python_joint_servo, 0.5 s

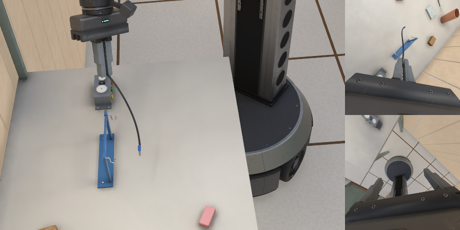R joints 125 26 -82 133 -84 39 -159, 356 -151 288, 0 0 -100, 0 -100 0, 110. L joints 120 -14 -132 67 -69 19 63, 659 62 198, 38 30 -88, 91 -27 30, 4. Torso joints 666. Camera 1246 728 1031, -51 -43 -75, -59 81 -6
right.servo_j([2.182, 0.452, -1.436, 2.316, -1.460, 0.672, -2.771])
right.gripper.move(0.110)
left.servo_j([2.088, -0.238, -2.306, 1.174, -1.202, 0.338, 1.101])
left.gripper.move(0.004)
torso.move(0.666)

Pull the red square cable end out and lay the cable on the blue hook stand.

right.servo_j([2.182, 0.451, -1.436, 2.314, -1.460, 0.672, -2.772])
left.servo_j([2.038, -0.256, -2.289, 1.058, -1.224, 0.238, 0.866])
left.gripper.move(0.000)
